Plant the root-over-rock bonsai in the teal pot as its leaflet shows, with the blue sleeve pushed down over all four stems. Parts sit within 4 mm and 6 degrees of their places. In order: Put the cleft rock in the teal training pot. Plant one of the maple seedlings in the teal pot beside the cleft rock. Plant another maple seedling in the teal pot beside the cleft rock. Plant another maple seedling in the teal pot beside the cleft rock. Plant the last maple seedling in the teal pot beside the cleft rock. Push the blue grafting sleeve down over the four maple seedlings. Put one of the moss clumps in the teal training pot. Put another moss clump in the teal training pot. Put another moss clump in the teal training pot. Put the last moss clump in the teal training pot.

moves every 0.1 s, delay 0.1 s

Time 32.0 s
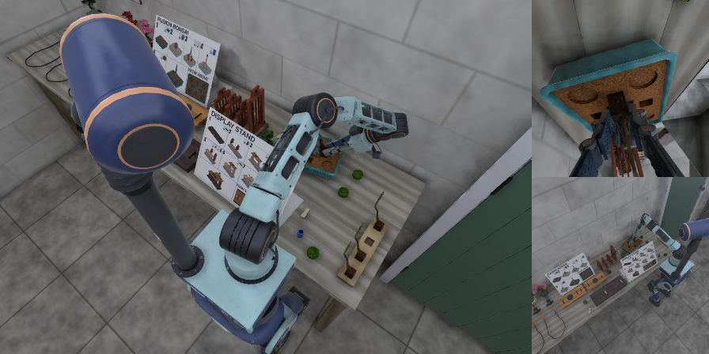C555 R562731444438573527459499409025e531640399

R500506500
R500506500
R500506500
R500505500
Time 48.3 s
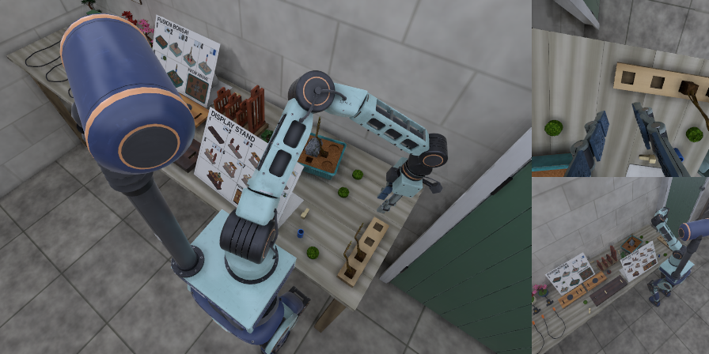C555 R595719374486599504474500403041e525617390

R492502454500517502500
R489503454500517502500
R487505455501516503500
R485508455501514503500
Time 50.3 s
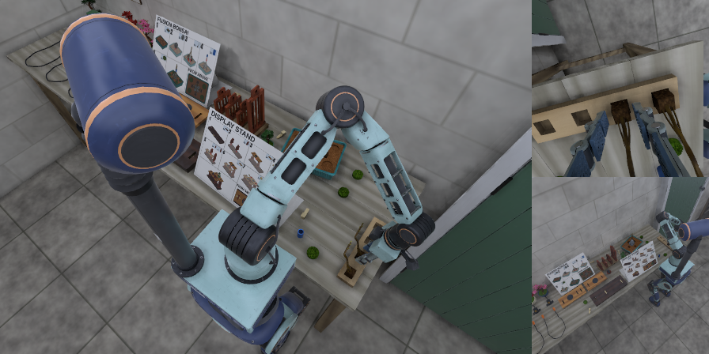C555 R579741339484598513439500421041e541620381

hold
hold
R500500500500500500460
hold
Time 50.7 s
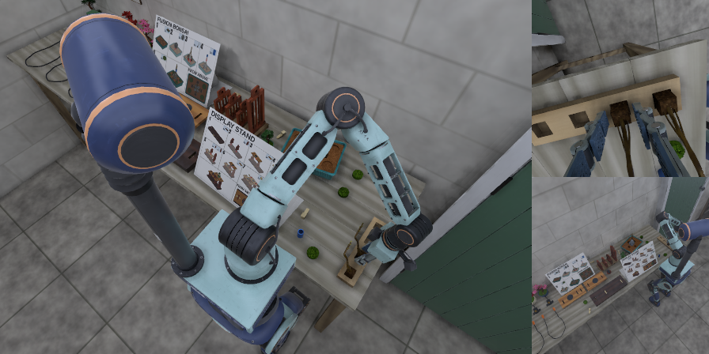C555 R579742340484598513439501421041e541621381

hold
hold
hold
hold
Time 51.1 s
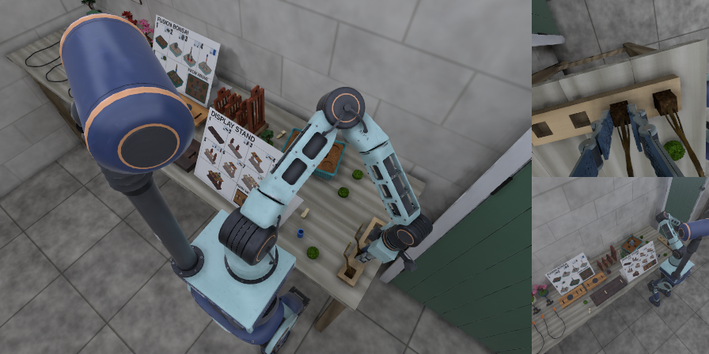C555 R579742340484598513439501421025e541621381

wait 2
R500490500
R500479501500501500500
R496471509500503500500
R491468518500505501500e470482508
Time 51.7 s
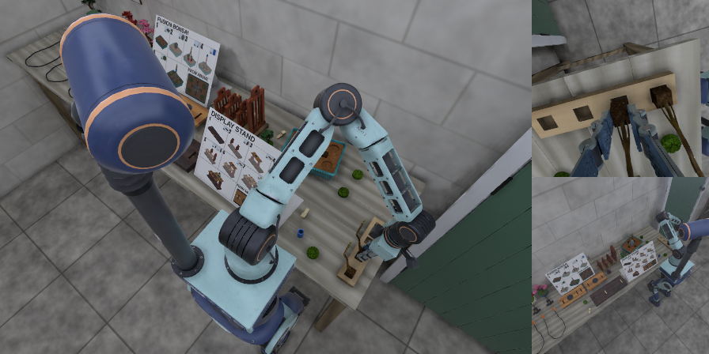C555 R578736340484598513438501422025e539618381

R487469529500510501500e462483512
R484476536500515500500e459485513
R483481540500517500500
R484484542500518501500
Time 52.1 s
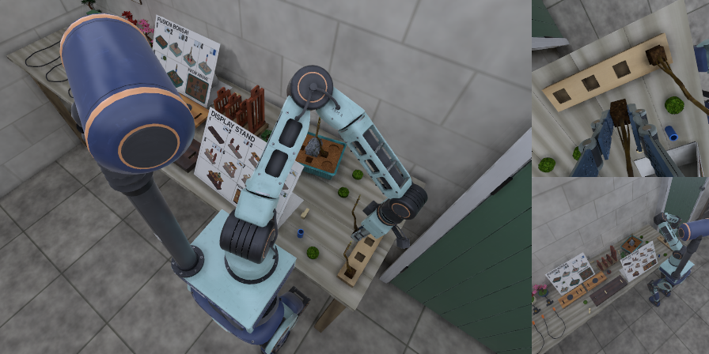C555 R572724353487598515425501434025e523610385

R485485543501518501500
R485487542501517501500
R484488543501518500500e457499508
R484489543501518500500e457503508
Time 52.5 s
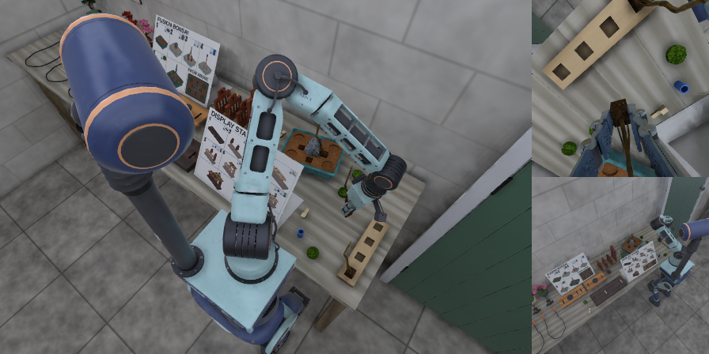C555 R566717372492598518410500456025e504606390

R484490543501518501500
R485491544501518501500
R485493543501517500500
R484494544501518500500
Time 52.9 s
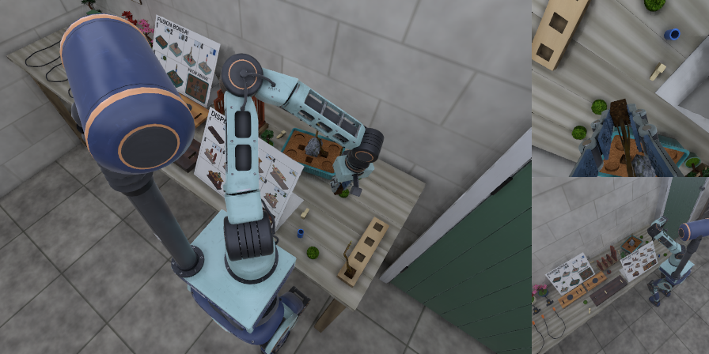C555 R559713391497598520402500482025e485608393

R484496544501518500500e464515506
R483498544500518501500
R483501544501518501500
R483503543501518500500
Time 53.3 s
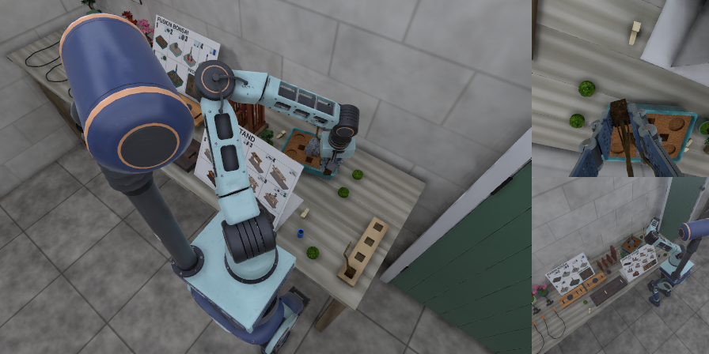C555 R552712410502598520400500510025e469614396

R481508541501518500500
R480514540501517500500
R481522533501513500500e480525506
R484527526501509500500e486525507
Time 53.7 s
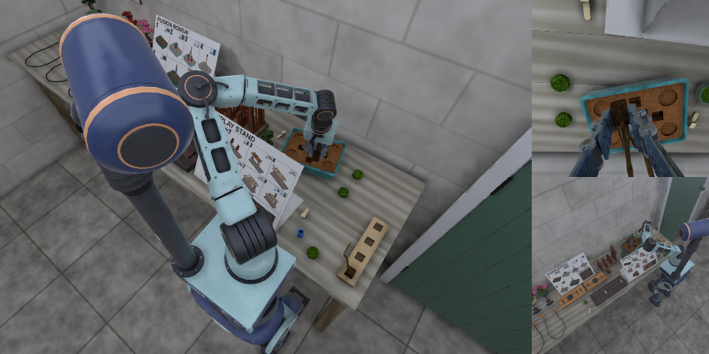C555 R544717428508598519406501535025e457623397

R492524520501505500500
R500515514
R503506507
hold
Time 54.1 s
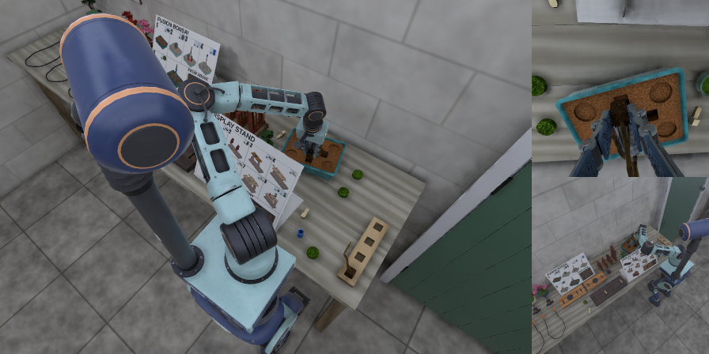C555 R542725436509598519409501541025e453631400

hold
hold
hold
R500502501
R499505501499500501500
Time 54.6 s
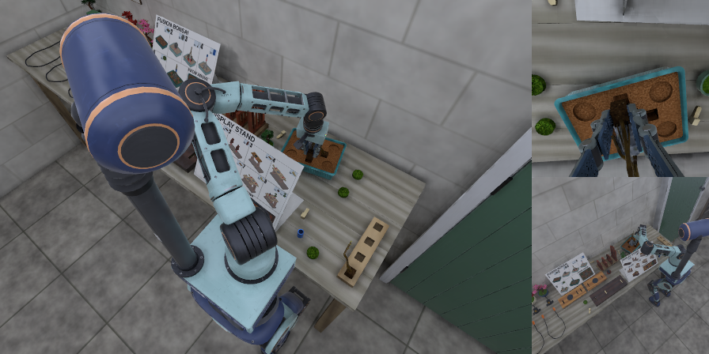C555 R542725436509598519409500541025e454631400

R499506502
R499505502
R499505502499500500500
R499505502
